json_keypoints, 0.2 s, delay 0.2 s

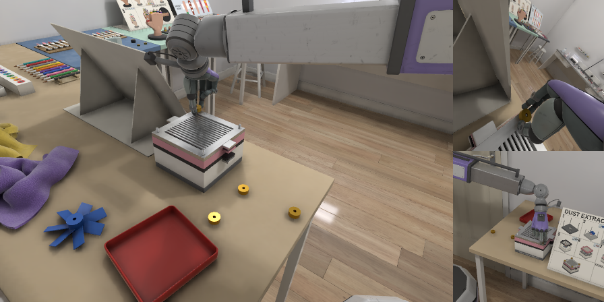R 798 -27 877, 0 0 -100, 37 -93 0, 21, tips 15 27 122, 24 63 123, 6 64 123, -9 31 79, -18 32 70. Base. Camera 391 517 1216, 40 -71 -58, -85 -52 5
{"arm": {"points": [798.3, -26.5, 997.5, 790.3, -7.6, 877.4, 805.5, -46.0, 877.5], "thumb": [15.0, 26.9, 122.3], "index": [23.9, 62.7, 122.8], "middle": [6.0, 63.7, 123.1], "ring": [-8.8, 31.3, 78.6], "little": [-17.9, 31.8, 70.2]}, "base": [0.0, 0.0, 0.000]}

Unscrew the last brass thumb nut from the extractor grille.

{"arm": {"points": [798.4, -26.4, 996.8, 791.2, -17.4, 876.9, 804.5, -35.6, 876.8], "thumb": [17.1, 49.7, 114.1], "index": [21.6, 51.8, 120.8], "middle": [6.0, 53.6, 118.9], "ring": [-8.8, 30.0, 72.8], "little": [-16.2, 30.6, 64.1]}}
